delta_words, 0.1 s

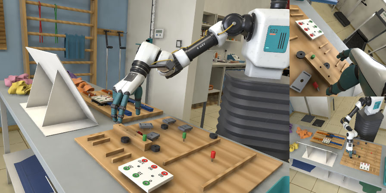R -37 226 652, -2 100 -1, -56 -2 -83, 91, tips 15 -6 125, 24 100 126, 6 100 125, -10 40 66, -21 39 60. Base. Camera 315, 2 24 97, 100 -7 0

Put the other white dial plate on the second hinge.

R right 0 open 1t500500500i500500500m500499500r500500500l500500500 B517519526
